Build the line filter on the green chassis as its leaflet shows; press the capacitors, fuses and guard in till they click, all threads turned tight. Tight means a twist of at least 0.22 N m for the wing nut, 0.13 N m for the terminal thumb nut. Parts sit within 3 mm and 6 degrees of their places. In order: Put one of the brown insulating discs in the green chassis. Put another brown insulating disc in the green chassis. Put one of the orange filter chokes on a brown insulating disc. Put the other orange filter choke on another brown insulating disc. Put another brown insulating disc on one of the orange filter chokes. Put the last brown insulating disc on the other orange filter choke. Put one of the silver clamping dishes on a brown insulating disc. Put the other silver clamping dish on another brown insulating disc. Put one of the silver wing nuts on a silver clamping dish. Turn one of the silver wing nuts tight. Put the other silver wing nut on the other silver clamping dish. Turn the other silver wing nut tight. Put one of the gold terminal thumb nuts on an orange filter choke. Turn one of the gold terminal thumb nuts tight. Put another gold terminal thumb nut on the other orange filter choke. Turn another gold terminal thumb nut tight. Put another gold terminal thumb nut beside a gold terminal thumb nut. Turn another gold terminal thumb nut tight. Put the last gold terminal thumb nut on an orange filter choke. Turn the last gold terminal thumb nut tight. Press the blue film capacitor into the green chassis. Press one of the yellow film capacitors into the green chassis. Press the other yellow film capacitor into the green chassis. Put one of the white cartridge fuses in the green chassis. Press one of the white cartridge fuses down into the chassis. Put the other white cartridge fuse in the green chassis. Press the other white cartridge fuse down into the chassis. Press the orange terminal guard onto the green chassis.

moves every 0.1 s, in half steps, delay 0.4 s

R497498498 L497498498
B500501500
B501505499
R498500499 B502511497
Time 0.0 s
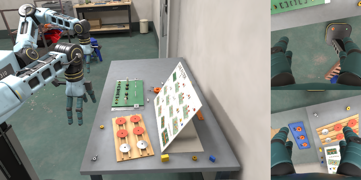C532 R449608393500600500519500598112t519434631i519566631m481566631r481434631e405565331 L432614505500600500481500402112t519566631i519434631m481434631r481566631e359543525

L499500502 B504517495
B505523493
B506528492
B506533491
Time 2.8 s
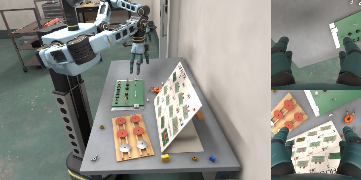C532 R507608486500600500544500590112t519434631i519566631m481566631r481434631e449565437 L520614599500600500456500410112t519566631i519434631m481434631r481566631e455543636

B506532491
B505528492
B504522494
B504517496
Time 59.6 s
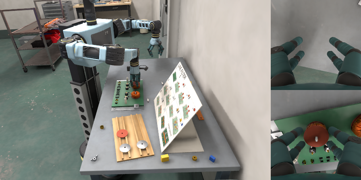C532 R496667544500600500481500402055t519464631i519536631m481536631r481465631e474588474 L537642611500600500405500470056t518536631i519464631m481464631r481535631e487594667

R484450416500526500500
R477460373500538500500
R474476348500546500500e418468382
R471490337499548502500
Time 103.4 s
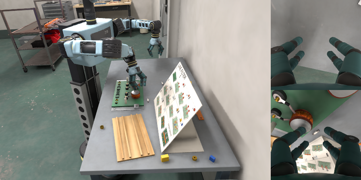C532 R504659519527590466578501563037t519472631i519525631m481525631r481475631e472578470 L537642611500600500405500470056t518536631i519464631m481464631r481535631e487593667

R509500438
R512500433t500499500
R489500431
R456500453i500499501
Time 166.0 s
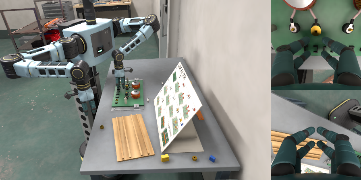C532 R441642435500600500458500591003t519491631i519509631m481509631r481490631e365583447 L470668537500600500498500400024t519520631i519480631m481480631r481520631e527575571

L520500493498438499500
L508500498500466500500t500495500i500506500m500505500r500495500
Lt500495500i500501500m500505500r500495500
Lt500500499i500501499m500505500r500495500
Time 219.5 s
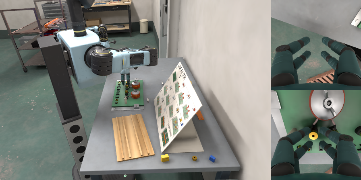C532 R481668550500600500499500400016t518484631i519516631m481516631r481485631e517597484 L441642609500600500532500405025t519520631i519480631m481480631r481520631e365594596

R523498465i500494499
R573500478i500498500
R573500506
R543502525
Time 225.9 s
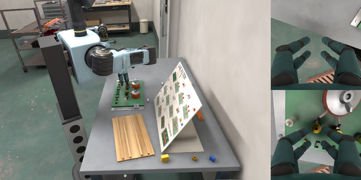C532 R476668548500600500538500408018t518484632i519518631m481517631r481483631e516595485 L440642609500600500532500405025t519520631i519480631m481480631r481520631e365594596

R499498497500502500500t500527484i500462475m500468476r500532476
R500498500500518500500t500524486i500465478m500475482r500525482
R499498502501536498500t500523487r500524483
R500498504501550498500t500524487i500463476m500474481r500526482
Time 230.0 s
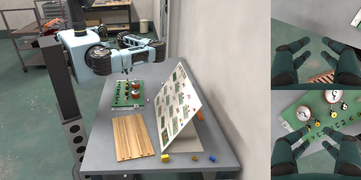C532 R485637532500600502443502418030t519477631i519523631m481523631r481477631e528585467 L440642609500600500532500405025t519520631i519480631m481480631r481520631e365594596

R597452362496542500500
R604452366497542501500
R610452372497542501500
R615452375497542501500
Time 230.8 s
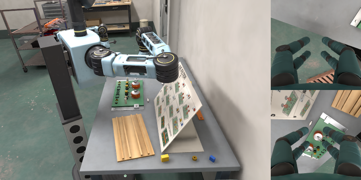C532 R517621485500600502411501454030t519477631i519523631m481523631r481477631e526580410 L440642609500600500532500405025t519520631i519480631m481480631r481520631e365594596

R629454395498542499500
R628456401498540499500
R609462418498534499500
R583470437497526498500
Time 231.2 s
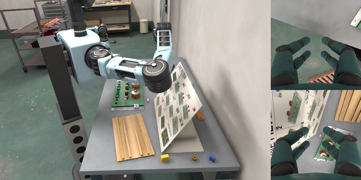C532 R539612466500600501403500477030t519477631i519523631m481523631r481477631e517580396 L440642609500600500532500405025t519520631i519480631m481480631r481520631e365594596

R547482463498516496500
R520492482
R504498493
hold
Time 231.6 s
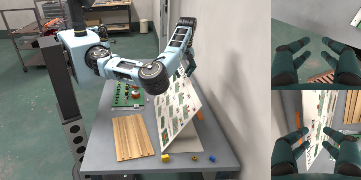C532 R558606452499600501400499497030t519477631i519523631m481523631r481477631e516579395 L441642608500600500532500405025t519520631i519480631m481480631r481520631e365594596

hold
hold
hold
R498500499
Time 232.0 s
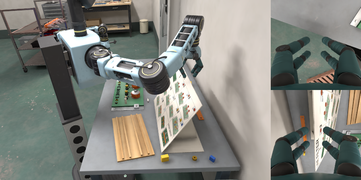C532 R561605450501600500400501501030t519477631i519523631m481523631r481477631e516579395 L440642608500600500532500405025t519520631i519480631m481480631r481520631e365594596

R499500502
hold
hold
R498500499
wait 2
R497514498
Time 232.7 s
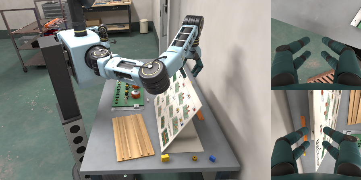C532 R561605450501600500400501501030t519477631i519523631m481523631r481477631e516579395 L440642608500600500532500405025t519520631i519480631m481480631r481520631e365594596

R498528499
R499542497
R499546497
R499540497
R498530499500498500500
hold
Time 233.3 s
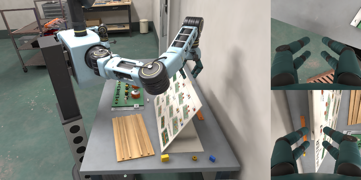C532 R561608450501600500400501501030t519477631i519523631m481523631r481477631e515580394 L440642608500600500532500405025t519520631i519480631m481480631r481520631e365594596

hold
hold
Rt500504500i500494500m500495500r500505500
hold
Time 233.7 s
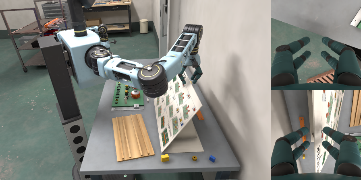C532 R561615450500600500400500500030t519477631i519523631m481523631r481477631e514581393 L440642608500600500532500405025t519520631i519480631m481480631r481520631e365594596

Rt500504500r500505500
Rt500504500i500494499m500495500r500505500
Rt500504500i500494500m500495500r500505500
Rt500504500i500495500m500495500r500505500
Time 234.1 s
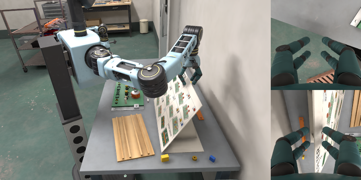C532 R561615450500600500400500500023t519480631i519519631m481520631r481480631e514581393 L440642608500600500532500405025t519520631i519480631m481480631r481520631e365594596

Rt500504500i500495500m500495500r500505500
Rt500504500i500499500m500495500r500505500
R498500499t500504500m500495500r500505500
Rt500504500i500501500m500499500r500505500
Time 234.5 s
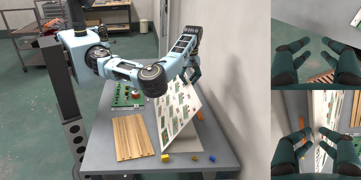C532 R561615450500600500400500500013t519485631i519513631m481514631r481486631e514581393 L440642608500600500532500405025t519520631i519480631m481480631r481520631e365594596

Rt500504500m500501500r500505500
Rt500504500r500503500
Rt500504501r500499500
Rt500501500i500496499m500496499r500503499
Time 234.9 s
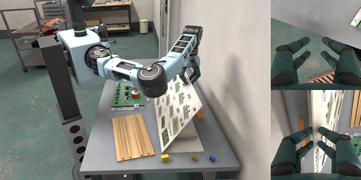C532 R561615450500600500400500500007t519490631i519512631m481511631r481491631e514581393 L440642608500600500532500405025t519520631i519480631m481480631r481520631e365594596

Rt500502498i500494497m500493497r500506497
Ri500494498
Rt500504498i500494498m500493498r500507497
Ri500496499r500507498
hold
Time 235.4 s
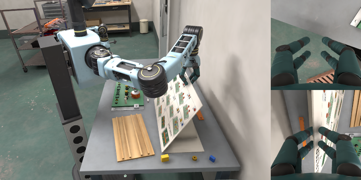C532 R561615450500600500400500500003t519492631i519511631m481511631r481493631e514581393 L440642608500600500532500405025t519520631i519480631m481480631r481520631e365594596

hold
R502498504
R508498510500502500500
R517498519500504500500e517492519 Le502502501
R523500528
R523498525501504498500
R517498522
hold
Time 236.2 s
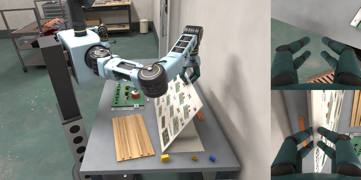C532 R562615451500600500400500500002t519493631i519511631m481511631r481493632e516581395 L440642608500600500532500405025t519520631i519480631m481480631r481520631e365594596

hold
hold
hold
R498500499
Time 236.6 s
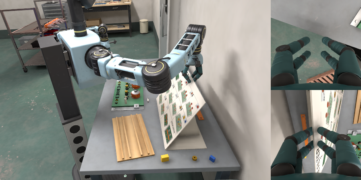C532 R566615455500600500400500502002t519493631i519511631m481511631r481494632e519580398 L440642609500600500532500405025t519520631i519480631m481480631r481520631e365595596

Rt500503499i500497499m500495498r500505498
Rt500501500i500499500m500498500r500502500
R498498499t500499500i500501500m500501500r500499500
Rt500497500i500503500m500503500r500497500
Rt500495500i500505500m500505500r500495500
Rt500488500i500511500m500512500r500486499
Rt500491500i500507500m500508500r500489499
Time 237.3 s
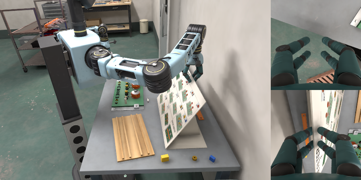C532 R566615455500600501400500502003t519492631i519511631m481511632r481493632e519580398 L440642608500600500532500405025t519520631i519480631m481480631r481520631e365595596

Rm500504499
hold
Rm500499500
R498498499
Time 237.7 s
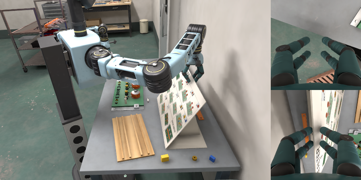C532 R566615456500600500400500502022t519482631i519519631m481520632r481482632e519580398 L440642608500600500532500405025t519520631i519480631m481480631r481520631e365595596

R498490499
R498478499
R498464499
R497452498t500497500i500503500m500503500r500497500
R497444498
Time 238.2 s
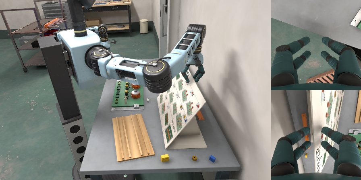C532 R566615455500600500400500502024t519480631i519520631m481520631r481480631e519580398 L440642608500600500532500405025t519520631i519480631m481480631r481520631e365595596

R498440499
R498440499
R498444499
R497462498
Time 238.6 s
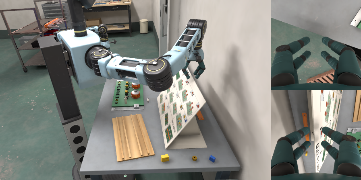C532 R566607455501600501400501502028t519478631i519522631m481522631r481478631e520578400 L440642608500600500532500405025t519520631i519480631m481480631r481520631e365595596

R498480499
hold
hold
hold
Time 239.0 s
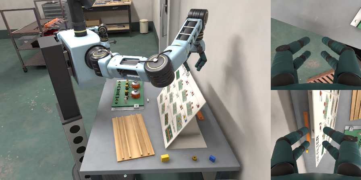C532 R566598455500600501400500502030t519477631i519523631m481523631r481477631e521576402 L440642609500600500532500405025t519520631i519480631m481480631r481520631e365595596

hold
Re497484498
Re491468495
Re488460493
Re484460491
Re485460494
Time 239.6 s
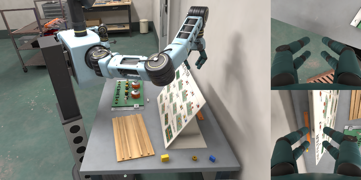C532 R566598455500600500400500502030t519477631i519523631m481523631r481477631e521575402 L440642608500600500532500405025t519520631i519480631m481480631r481520631e365595596

R498498499500500500500e484458495
Re485458498
Re484456500
Re481454501
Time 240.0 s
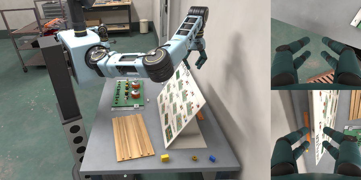C532 R566598456500600500400500502030t519477631i519523631m481523631r481477631e519568401 L440642608500600500532500405025t519520631i519480631m481480631r481520631e365595596

Re483460502
hold
hold
hold
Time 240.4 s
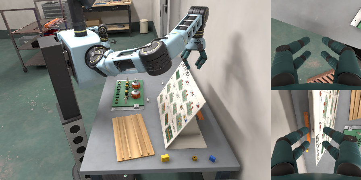C532 R566598456500600500400500502030t519477631i519523631m481523631r481477631e516561400 L440642608500600500532500405025t519520631i519480631m481480631r481520631e365595596

hold
hold
Re492480502
Re485466505
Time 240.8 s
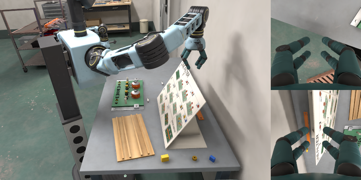C532 R566597456500600500400500502030t519477631i519523631m481523631r481477631e515558401 L440642608500600500532500405025t519520631i519480631m481480631r481520631e365595596

Re481454509
R497498498e480454511
Re485464510
hold
hold
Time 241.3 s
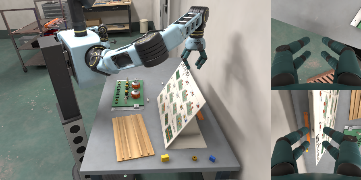C532 R566598456500600500400500502030t519477631i519523631m481523631r481477631e513554401 L440642608500600500532500405025t519520631i519480631m481480631r481520631e365595596

hold
hold
hold
hold
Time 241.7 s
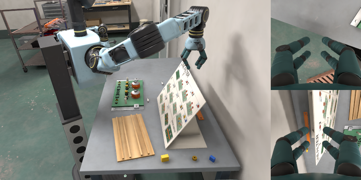C532 R566597456500600500400500502030t519477631i519523631m481523631r481477631e511549402 L440642609500600500532500405025t519520631i519480631m481480631r481520631e365594596

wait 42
R509500473500516500500e502518489
R521500445500534500500e503538476
R538500399500562500500e504562461
R549498364500582500500e503576455
R553500339500598500500e499576458
R548502327500606500500e493566464
